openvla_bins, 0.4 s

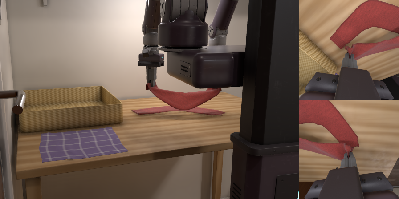R 275 -60 1371, 0 97 22, 85 -12 52, 5. L 8 -67 1353, 0 97 22, 90 9 -42, 4. Base. Camera 379, 1 -97 -23

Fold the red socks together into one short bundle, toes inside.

121 143 169 129 144 131 13 119 138 186 142 145 135 0 128 128 128
